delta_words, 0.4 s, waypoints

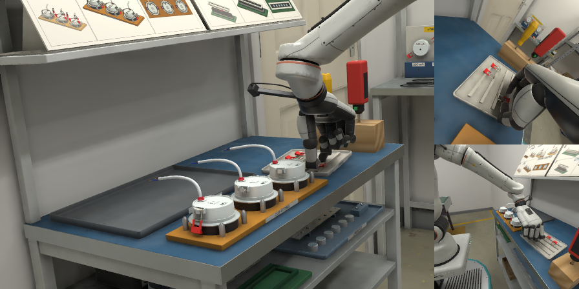R 205 360 1308, 2 100 5, 49 -5 87, 14, tips 24 42 155, 24 92 157, 9 62 105, -14 57 94, -30 56 84. Base. Camera 372, -2 22 98, 100 9 0

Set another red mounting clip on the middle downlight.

R down 3 tipaway 0 close 5t500504500i500495500m500500500r500500500l500500499 B500500500
